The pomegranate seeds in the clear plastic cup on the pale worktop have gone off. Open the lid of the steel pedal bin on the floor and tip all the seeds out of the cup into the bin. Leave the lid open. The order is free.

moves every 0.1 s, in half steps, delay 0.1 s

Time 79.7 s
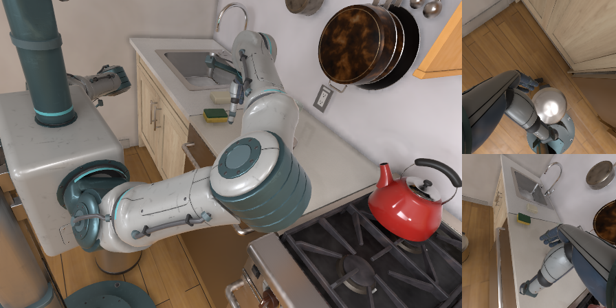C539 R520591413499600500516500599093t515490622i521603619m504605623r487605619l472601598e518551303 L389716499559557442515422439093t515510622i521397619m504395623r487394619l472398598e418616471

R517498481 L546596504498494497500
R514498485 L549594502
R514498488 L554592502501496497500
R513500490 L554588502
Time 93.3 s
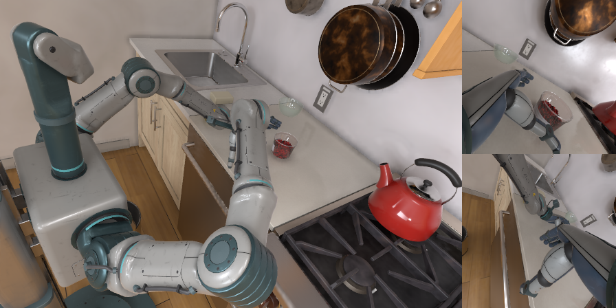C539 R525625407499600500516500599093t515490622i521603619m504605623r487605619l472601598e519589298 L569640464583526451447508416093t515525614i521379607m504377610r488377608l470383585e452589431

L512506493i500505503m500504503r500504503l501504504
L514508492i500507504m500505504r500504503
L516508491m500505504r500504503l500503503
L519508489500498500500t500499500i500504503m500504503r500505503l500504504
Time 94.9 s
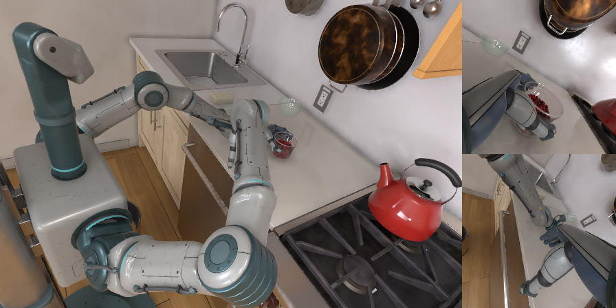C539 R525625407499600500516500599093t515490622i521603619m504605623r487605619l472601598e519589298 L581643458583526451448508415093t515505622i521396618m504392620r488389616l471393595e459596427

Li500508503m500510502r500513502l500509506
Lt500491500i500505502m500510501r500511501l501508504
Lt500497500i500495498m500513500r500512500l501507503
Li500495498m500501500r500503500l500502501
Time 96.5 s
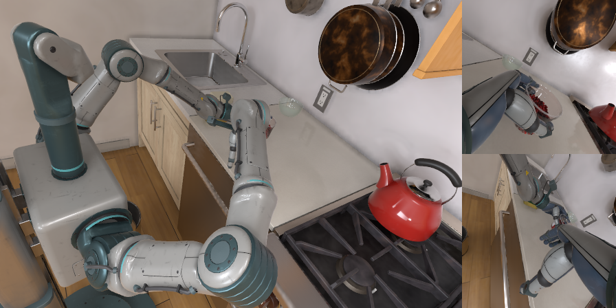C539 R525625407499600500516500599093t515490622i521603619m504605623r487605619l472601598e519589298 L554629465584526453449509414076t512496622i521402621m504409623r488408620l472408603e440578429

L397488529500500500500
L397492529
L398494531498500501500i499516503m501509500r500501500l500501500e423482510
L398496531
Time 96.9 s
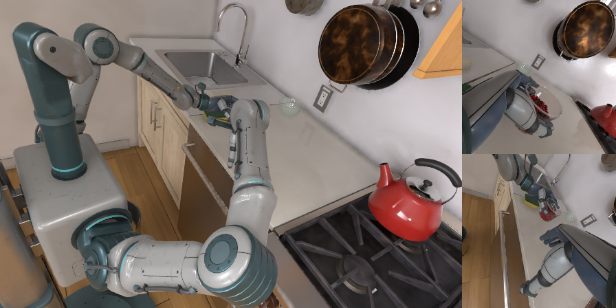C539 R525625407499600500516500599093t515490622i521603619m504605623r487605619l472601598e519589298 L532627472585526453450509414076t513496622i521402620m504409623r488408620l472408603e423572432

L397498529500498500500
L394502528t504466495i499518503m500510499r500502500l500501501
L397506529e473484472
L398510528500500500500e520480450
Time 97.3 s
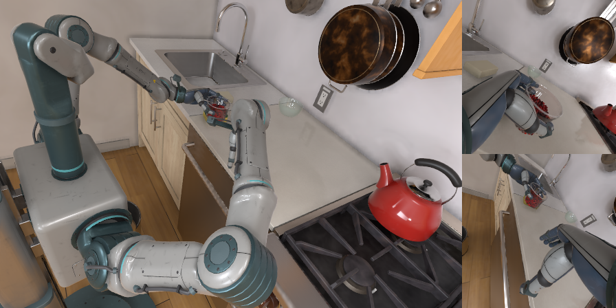C539 R525625407499600500516500599093t515490622i521603619m504605623r487605619l472601598e519589298 L509627478585525454451509413076t513497622i521402621m504410623r488410620l473409604e406569433

L401512524501498502500e526486460
L401520524e508494486
L397530526498498501500e505502504
L402540526e515508514
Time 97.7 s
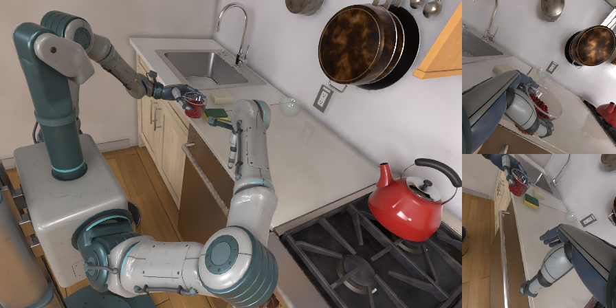C539 R525625407499600500516500599093t515490622i521603619m504605623r487605619l472601598e519589298 L488631483586526456452509412076t513497622i521402621m504410623r488410620l473410604e409566425

L406546521e528514525
L410552519500498500500e532520540
L413558517e529526550
L415564516e526536561
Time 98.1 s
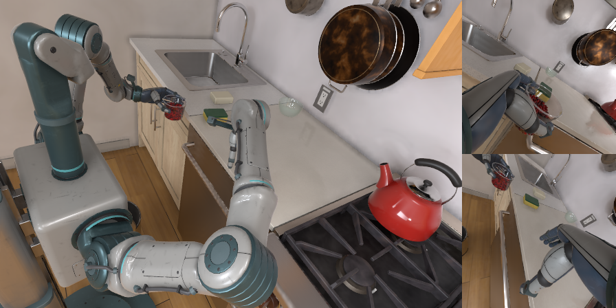C539 R525625407499600500516500599093t515490622i521603619m504605623r487605619l472601598e519589298 L468641488587526457454508412076t513497622i521403621m504410623r488410620l473410604e414569430

L419566516500498500500e506540568
L423572514e472540571
L425576513500498500500
L428578511
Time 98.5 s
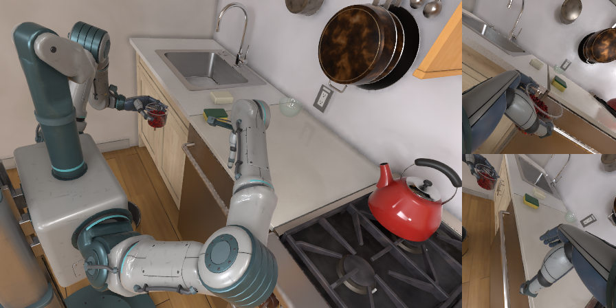C539 R525625407499600500516500599093t515490622i521603619m504605623r487605619l472601598e519589298 L451656491587526459455508411076t513497622i521403621m504410623r488410619l473410604e414576444

L436574509501498502500
L450558505
L470536503
L487516501
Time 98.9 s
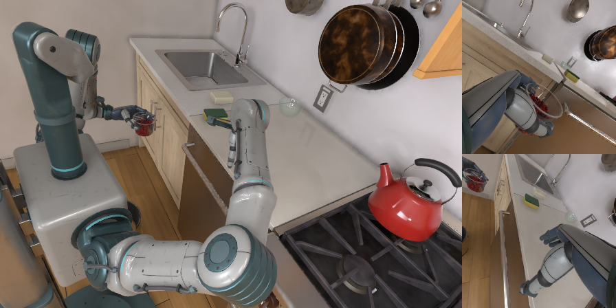C539 R525625408499600500516500599093t515490622i521603619m504605623r487605619l472601598e519589298 L438670493588526460457509410076t512497622i521403621m504410623r488410620l473410604e402586456

L496504500
hold
hold
L490514499501500502500
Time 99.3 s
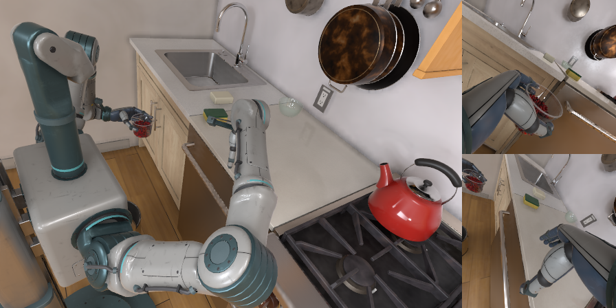C539 R525625407499600500516500599093t515490622i521603619m504605623r487605619l472601598e519589298 L437672493588526460457509410076t512497622i521403621m504410623r488410620l473410604e401588458

L477532499504498502500
L458556503506498503500
L446578506510498506500
L440588504513498506500
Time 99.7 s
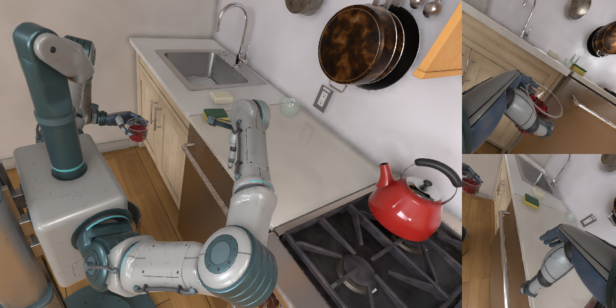C539 R525625407499600500516500599093t515490622i521603619m504605623r487605619l472601598e519589298 L431681493588529462457511410076t512497622i521403621m504410623r488410620l473410604e396593461

L443590500514498508500
L445594497517498509500
L447594496519498510500
L449596495520498511500
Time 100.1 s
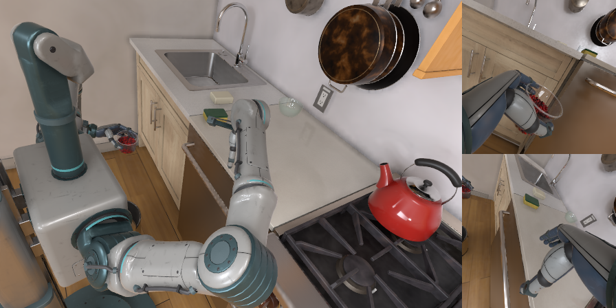C539 R525625407499600500516500599093t515490622i521603619m504605623r487605619l472601598e519589298 L418702494586538467458519411076t513497622i521403621m504410623r488410620l473410604e384609467

L452598493521498513500e440576495
L457598490522498515500e437574485
L462600485525498516500
L467600482527496515500
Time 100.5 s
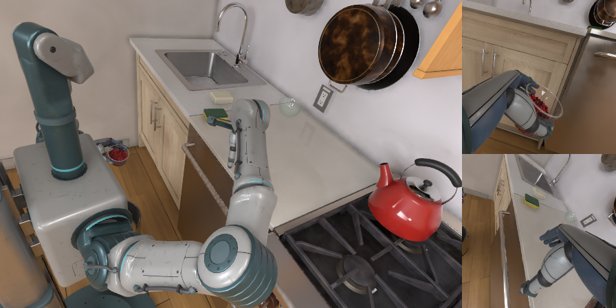C539 R525625407499600500516500599093t515490622i521603619m504605623r487605619l472601598e519589298 L408724492582551475456529415076t513497622i521403621m504410623r488410620l473410604e370626466

L470600480527496515500
L477600476528498516500
L483602470529498518500
L492602466529498518500
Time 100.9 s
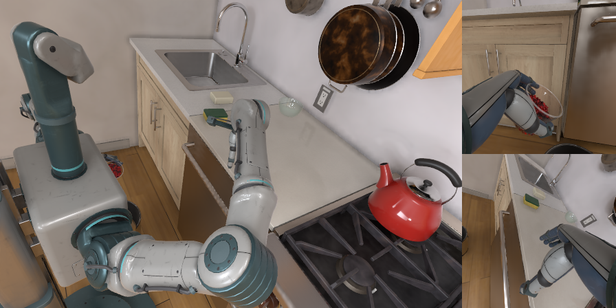C539 R525625407499600500516500599093t515490622i521603619m504605623r487605619l472601598e519589298 L402747488577563489454541421076t513497622i521403621m504410623r488410620l473410604e357645457

L500598463530500520500
L505564472531504519500
L506534478533508518500
L506516483533510518500
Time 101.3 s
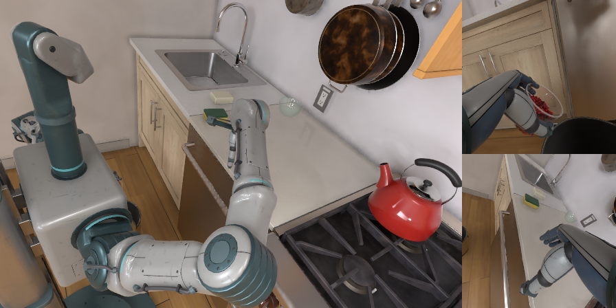C539 R525625408499600500516500599093t515490622i521603619m504605623r487605619l472601598e519589298 L402765482567574504447552433076t513497622i521403621m504410623r488410620l473410604e353661446

L508514482533510518500e500502500
L509512483532510516500e499502498
L511510482534512515500
L508508482533512513500
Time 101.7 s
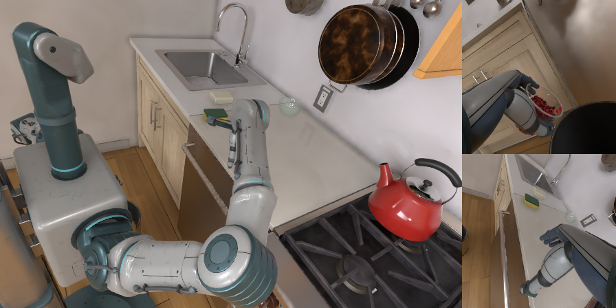C539 R525625407499600500516500599093t515490622i521603619m504605623r487605619l472601598e519589298 L404768478558579518435559451076t513497622i521403621m504410623r488410620l473410604e352662445

L508506482533510513500
L510506481535510512500
L511506482535512512500
L508504482534512511500
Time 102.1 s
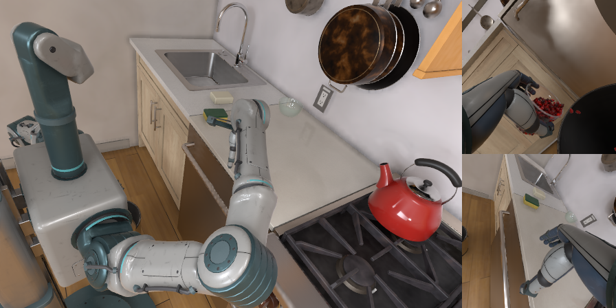C539 R525625407499600500516500599093t515490622i521603619m504605623r487605619l472601598e519589298 L405770475552578534426561473076t513497622i521403621m504410623r488410620l473410604e351664442

L508502482534510511500
L508500482535510510500
L509500483534512508500
L507500484534512508500
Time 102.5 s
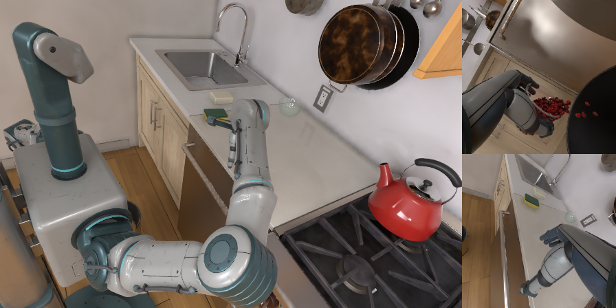C539 R525625407499600500516500599093t515490622i521603619m504605623r487605619l472601598e519589298 L407770472549571550420559495076t514497622i521403621m504410623r488411620l473410604e350666439

L507500484536510507500
L506500483536510507500
L506500483536510507500e502514492
L505502484535512505500e508516498
